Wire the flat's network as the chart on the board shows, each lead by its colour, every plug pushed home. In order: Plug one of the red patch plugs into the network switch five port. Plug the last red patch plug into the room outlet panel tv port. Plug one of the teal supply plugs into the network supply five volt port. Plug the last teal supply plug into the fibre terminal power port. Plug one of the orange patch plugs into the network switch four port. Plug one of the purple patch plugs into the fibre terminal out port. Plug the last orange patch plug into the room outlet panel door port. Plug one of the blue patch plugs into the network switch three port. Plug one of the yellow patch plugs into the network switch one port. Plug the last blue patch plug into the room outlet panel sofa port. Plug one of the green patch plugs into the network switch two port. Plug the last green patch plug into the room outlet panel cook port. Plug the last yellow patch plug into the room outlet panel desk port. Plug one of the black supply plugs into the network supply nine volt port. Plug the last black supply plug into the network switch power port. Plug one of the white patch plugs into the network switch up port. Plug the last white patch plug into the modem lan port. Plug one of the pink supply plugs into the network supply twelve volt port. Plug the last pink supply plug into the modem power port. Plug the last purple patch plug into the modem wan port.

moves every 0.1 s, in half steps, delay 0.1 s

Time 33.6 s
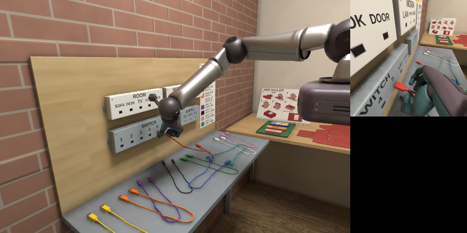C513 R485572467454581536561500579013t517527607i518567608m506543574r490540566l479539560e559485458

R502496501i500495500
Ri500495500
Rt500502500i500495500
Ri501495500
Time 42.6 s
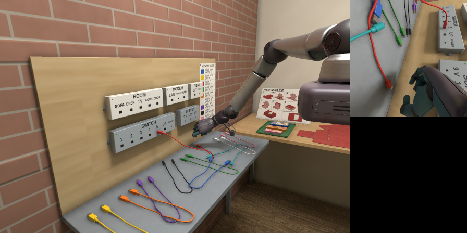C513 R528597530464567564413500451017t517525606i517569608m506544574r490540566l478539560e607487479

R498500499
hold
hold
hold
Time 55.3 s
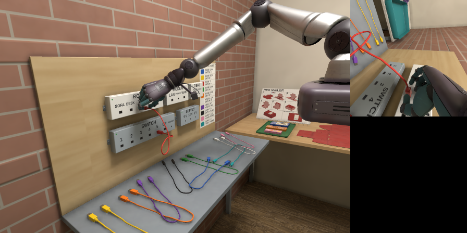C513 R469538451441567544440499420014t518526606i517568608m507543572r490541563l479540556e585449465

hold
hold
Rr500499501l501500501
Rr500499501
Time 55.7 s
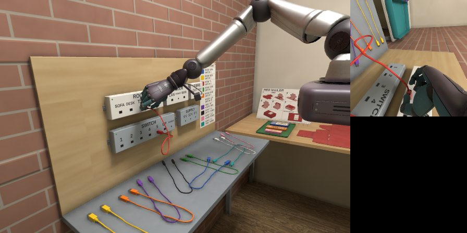C513 R471538450441567545439500421014t518527607i517567608m507544574r490540565l479540559e585447463

Rr500499501
Rt500505500i501495500r500500501
R503500499
R502502501i501495500l500499501
Ri500495500
Rt500501500i500495500
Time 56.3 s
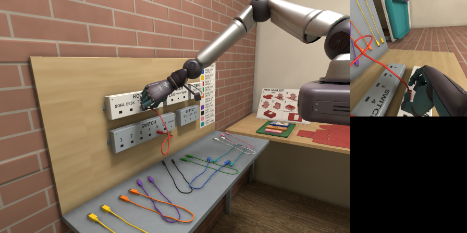C513 R471538450441567545439500421006t518531607i518562608m507544574r490540566l479539560e585447463

Rt500502500i500495500
R502498501t500503500i501495500
R500498500t500504500i501495500
R499498502i501495500
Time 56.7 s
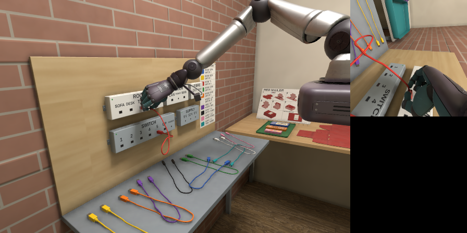C513 R470538450441567545439500421000t518534607i519556608m507544574r490540566l479539560e585447464

Rt500503500i500500499
Rt500499499i500499499
Rt500505496i501493496m500500499r500500499l500501498
Rt501511493i502487492m500500497r500500497l501500497
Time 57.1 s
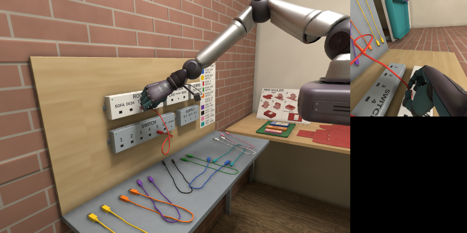C513 R470538450441567545439500421000t518536606i519554608m507544574r490540566l479539560e585448464

Rt502516490i503484489l501500497
Ri503484489m500500497r500500497l501500497
Rt501513493i502488492m500500497r500500497
Rt501512494i502489493m500500497l500500498
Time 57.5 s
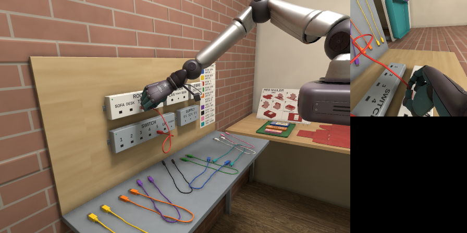C513 R470539450441567545439500421000t518538604i520551606m507544570r491540562l479539556e585448464

R497496501t500508497i501492496m500500497r500500497l500500498
R494496504t501509496i502491495m500500497l500500498
R488498510t501511495i502490494m500500497r499500497l500501498
R482498514t501512494i501488493m500500497r499501498l500501498
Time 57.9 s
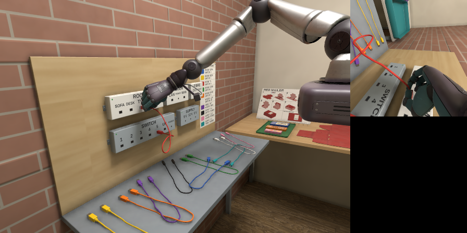C513 R470538450441567545439500421000t518537605i520551607m507544566r491540559l479539553e584448464

R478498518t502514493i503487492m500500497
R476496522t501515492i503486491m500501498r500501499l500501499
R473496523r500501499
R472496524l500501499
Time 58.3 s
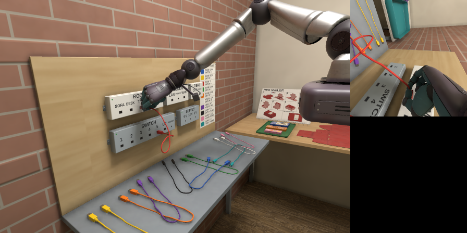C513 R469539451441567545439500421000t519538603i520550605m507544563r490541557l478541552e584450465

Rt501515494r500501499
R479492521501502503500
hold
Rr500501499
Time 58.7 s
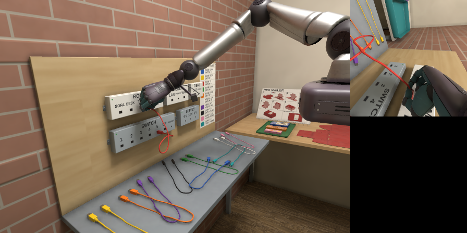C513 R468539451441567545439500420000t519538603i520550605m507545563r490542556l478541551e583451465

hold
hold
hold
R488492516
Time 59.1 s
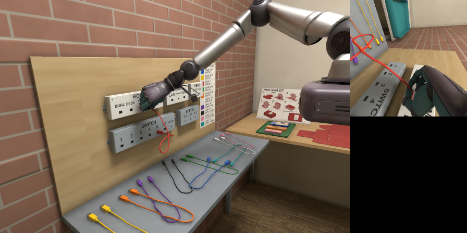C513 R468539451441567545439500421000t519538603i520550605m507545563r490543556l478541551e583451465

R493494510t501511497i502491496m500500501r500500501l500500501
R497496505t499501501i499503500m500498504r500499502l501499503
R501498503500500500500t499492505i498514503m500497507r500498506l501498507
R501498503t499490503i498516503m500499506r500498509l500499505
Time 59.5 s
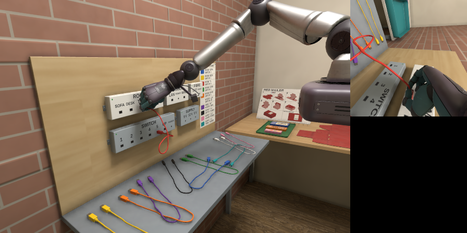C513 R468539451441566546439500421000t519538603i519553605m507543566r490542557l479541553e583450464

R505498498t498488503i498515502m500500504l500499503
R518488491t498489503i499508501m499501505l500500502
R531472477t498495501i499501500
R543442467496502498500t500501500i500498500l500500502
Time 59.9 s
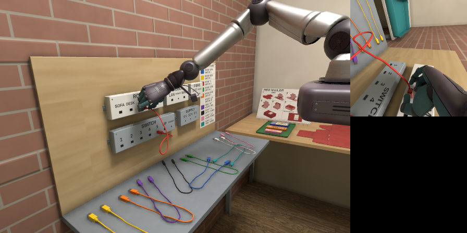C513 R468539451441566545439500421017t517524607i517569608m506543573r490540566l478539558e584448464

R553420466493506496500
R563416484486516493500
R573428507478524489500
R578460527471530486500
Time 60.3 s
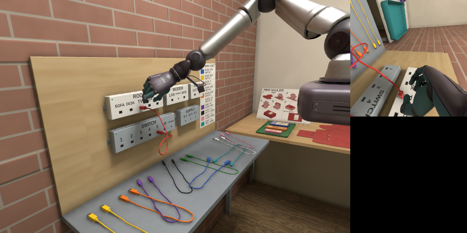C513 R476527447444570545435497424014t517526607i517568608m506543574r490540566l478539559e592434458

R578488536467534486500
R577514538467536486500
R575528537467536486500
R575536537467538486500
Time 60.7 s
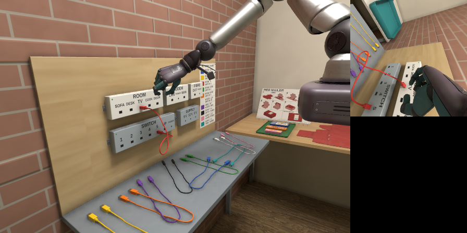C513 R489526452457581541422491438014t517526607i517568608m506543574r490540566l478539559e601430457

R577540538466538488500
R578542541465538490500
R578544541465538490500
R581544540467538490500
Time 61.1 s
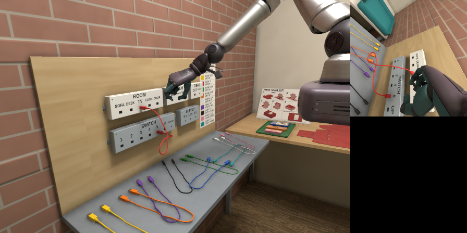C513 R501533458470590533411486457014t517526607i517568608m506543574r490540566l478539559e607431459

R581544540466538492500
R583546541466538492500
R584548541467538495500
R585548544467538495500
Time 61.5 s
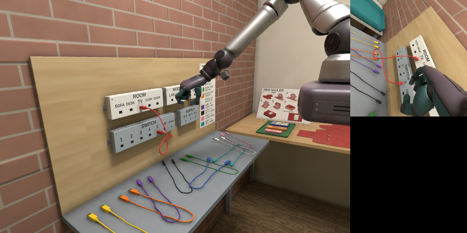C513 R513540464480596520404484478014t517526607i517568608m506543574r490540566l478539559e616435462

R586550542468540498500
R588550543468540498500
R590552544468540498500
R590556544469540500500
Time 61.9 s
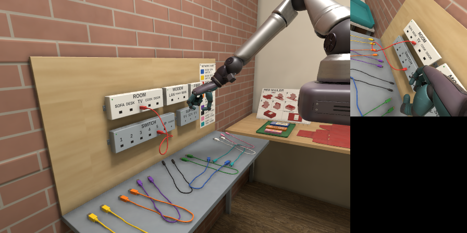C513 R527548470484599507401484502014t517526607i517568608m506543574r490540566l478539559e627441466

R588560543470542503500
R583570539470542503500
R578578536471542504500
R569590532471542506500
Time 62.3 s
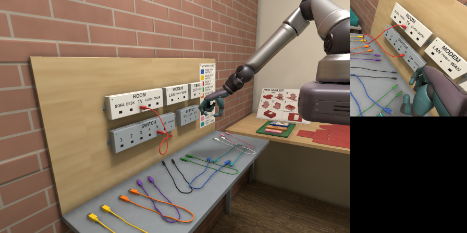C513 R540558477483598493405486526014t517526607i517568608m506543574r490540566l478539559e640451468

R558600526472544506500
R546608520474544507500
R536616513476544508500
R522620509480540510500e549648504
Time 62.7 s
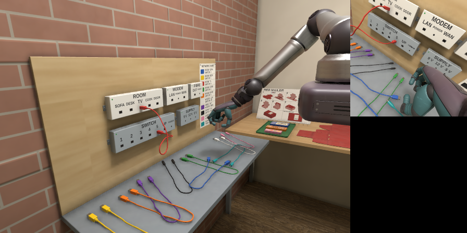C513 R549573481477596483414488550014t517526607i517568608m506543574r490540566l478539559e649469471

R514620503484534510500
R507610499489526508500
R504598497494516504500
R502582496497510501500
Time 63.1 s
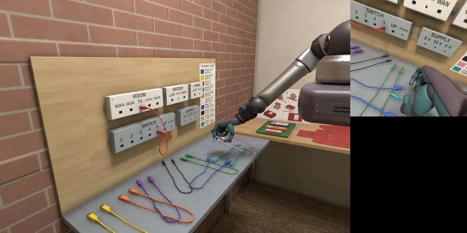C513 R551591482469593479425489565014t517526607i517568608m506543574r490540566l478539559e655491470

R501566498
R501542498500502500500
R501522498
hold
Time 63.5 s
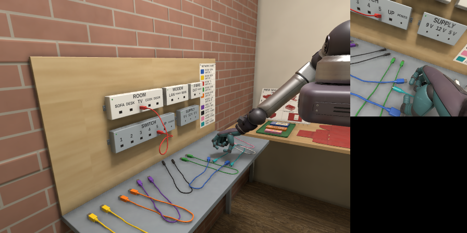C513 R551601481468592479427490567014t517526607i517568608m506543574r490540566l478539559e655500469

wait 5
R499500497
hold
hold
R489498499t498488501i498512501
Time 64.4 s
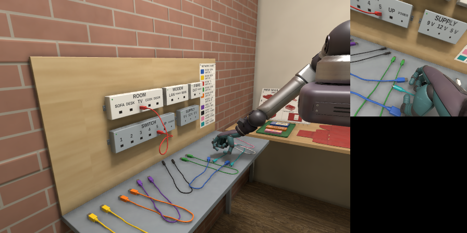C513 R551602481468593479427490567014t517526607i517568608m506543574r490540566l478539559e655500469

R479498498t498484510i498521515
R470498498t498482514i498518514
R467500499499502502500
R467500499t497495505
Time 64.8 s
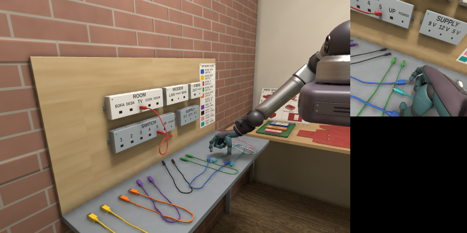C513 R547602482468592479427490567044t515507620i515588622m506543574r490540566l478539559e651500471

R467502499t499499501
R467504499
R469506500t501499500
R474512498
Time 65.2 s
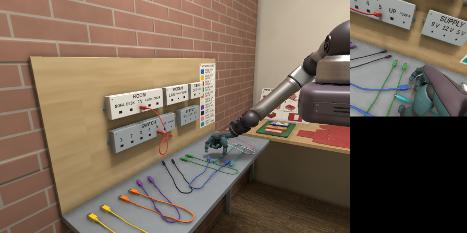C513 R542603482467592479427490568045t514506621i515588622m506543574r490540566l478539559e647501473

R480520499500502500500
R487526498t499500500
R495528497
R507520499
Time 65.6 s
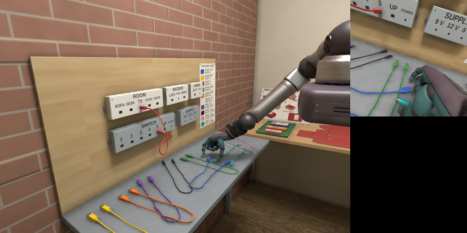C513 R539607482467592479428490568045t514505622i515588622m506543574r490540566l478539559e644505473

R516510499
R523502494
R525500486
R525500481
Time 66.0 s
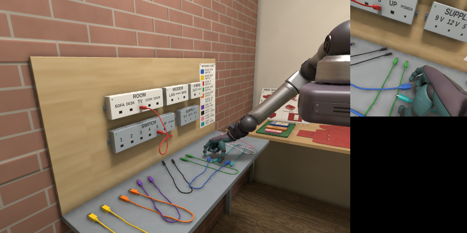C513 R542608481467592479428490568045t513505622i515588622m506543574r490540566l478539559e647507471

R523500480
R517498484
hold
hold
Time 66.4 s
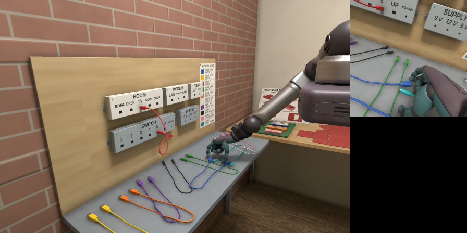C513 R545608479467592479428490569045t513506622i515589622m506543574r490540566l478539559e650507470

hold
hold
R501488498t501502498i500496495
R501478498t502508491i501488485
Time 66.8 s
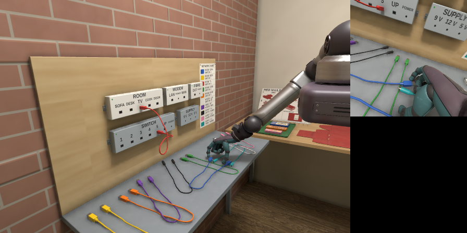C513 R545608479467592479428490569044t514506621i515587621m506543574r490540566l478539559e650507470

R503470499t502512485i501489486
R507468499t502510488i502491492
R514474503t501509493i501491498
R522480504i501495500
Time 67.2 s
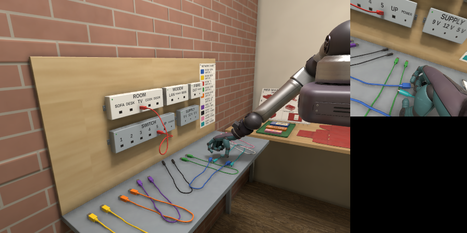C513 R546603479467592479428490569023t516519607i517572608m506543574r490540566l478539559e651502471

R529490505500498500500i500495500
R530496506t500501500i500497500
R524500505t500501500
Rt501503500i500499500
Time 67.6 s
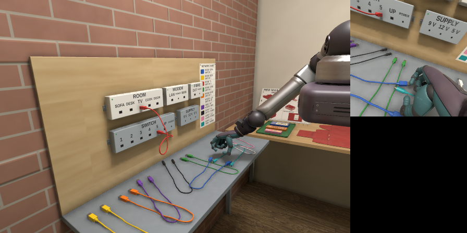C513 R550602480467592479427490568017t516523606i517567608m506543574r490540566l478539559e655501469

Rt501500500i500499500
Rt501504499i501495498m500500499r500500499l501500499
Rt500502500i500499500m500501500r500500501l501500500
Rt500505499i501495498m500500499r500500499l500500499
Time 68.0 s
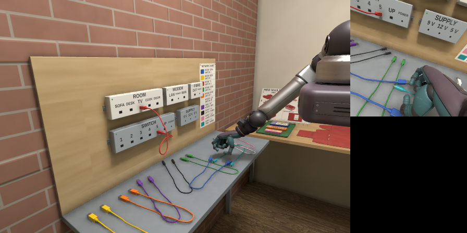C513 R551603481467592479427490568012t517527606i518565607m506543574r490540565l479539559e655501469

R497500496t500500501i500502501m500500501r500500501l500500501
R485512495
R470526492i499503501
R462540490502502501500
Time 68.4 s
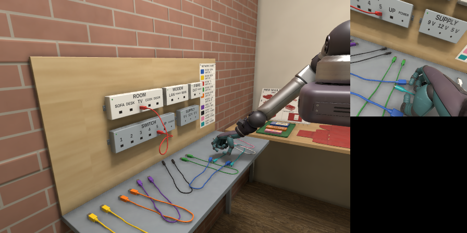C513 R550603480467592479427490568013t517527606i518566608m506543574r490540566l479539560e655501469

R464546491
R475546492e482556491
R485538495e490548488
R494526495
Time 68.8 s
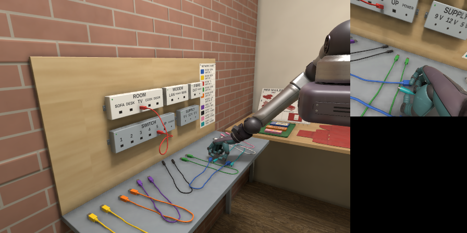C513 R544611479467592480428489568013t517527607i517567607m506543574r490540566l479539560e650510469

hold
hold
Ri499502503
hold
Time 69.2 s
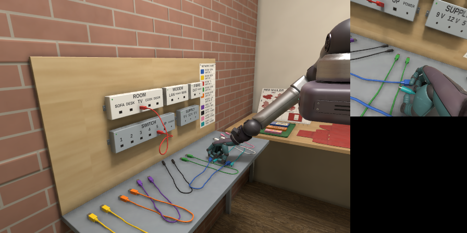C513 R544612480466592481428488568013t517527607i518566605m506543574r490540566l479539560e650512468

Ri499502504
R500508496t499493500i498510504
R499502497t498485507i497525513
R499496497t497483513i497530518
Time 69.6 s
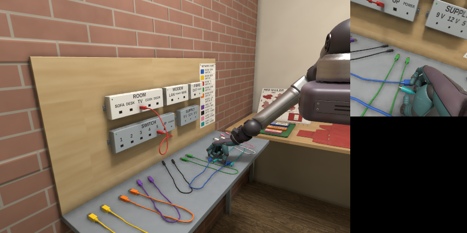C513 R544611479466592481428488568022t517520609i517570608m506543574r490540566l479539560e651512468

R498492499t498487512i498526515
R496496500t498493507i499520508
R492490498497498496500t499494504i500499500
R493486496t497494502i500493499
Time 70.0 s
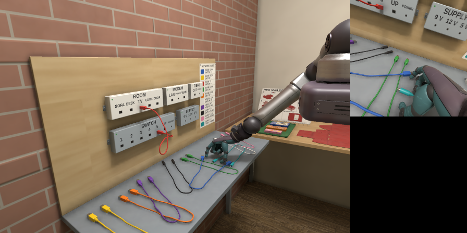C513 R544609480467592480428489568044t516510620i515595623m506543574r490540566l479539560e649508470

R495482497t496496501i500493499
R496476498499500502500t496496500
R496474500t500499500
R494476504
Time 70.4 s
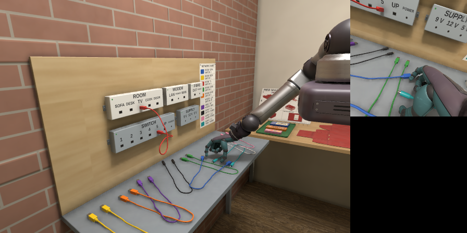C513 R543606480467592479428490568046t512505621i515589622m506543574r490540566l479539560e648505471

R488484505
R486492506
R484502505498500499500
R488510507
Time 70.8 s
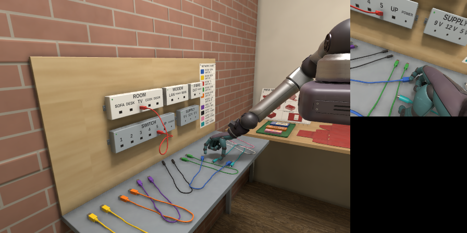C513 R541604481467592479428490568046t513505621i515589622m506543574r490540566l479539560e646503472

R491516505
R495520502
R498522499
R501520498
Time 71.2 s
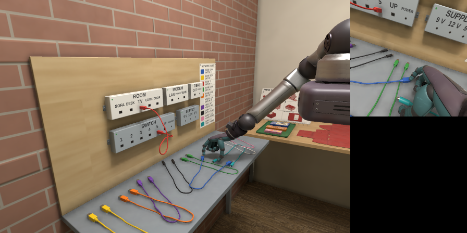C513 R539607482468592478427491568046t513505621i515589622m506543574r490540566l479539560e644505473

R509516500
R518512500
R523512494
R527510486i497497500
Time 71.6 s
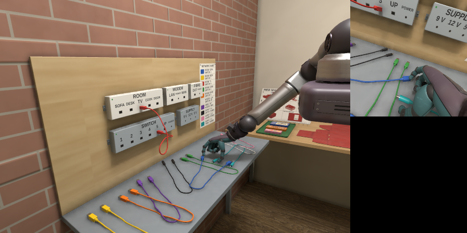C513 R541608482467592479427489568047t513505621i517592622m506543574r490540566l479539560e647507471

R528510480i497495500
R525508477
Rt499495500
Rt499494500i501501500
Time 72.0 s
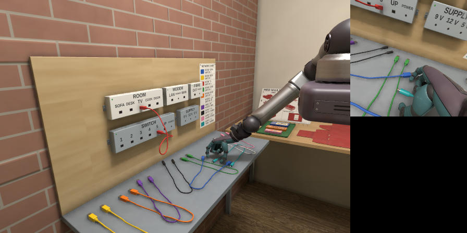C513 R544609479468592478428491568040t516510621i514587622m506543574r490540566l479539560e649507470

R506504492t497493500
Rt495493500
hold
hold
R504494495t499503496i501490488
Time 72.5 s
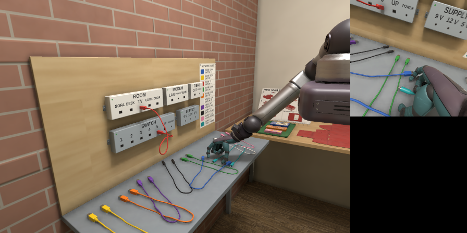C513 R545609479468592478428491568043t515508621i515588622m506543574r490540566l479539560e649507470

R504484495t501511487i501488486
R505472498502500501500t502511486i501490488
R507466499t501508490i501491496
R514470503502500501500t501507496i501494499
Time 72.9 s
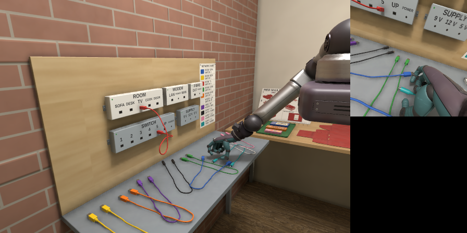C513 R546606479468592479428491568025t516519607i517574608m506543574r490540566l479539560e650504470

R521478502502500501500t500504499i500495500
R529486505i500496500
R530492506502500501500
R522496504t500503500
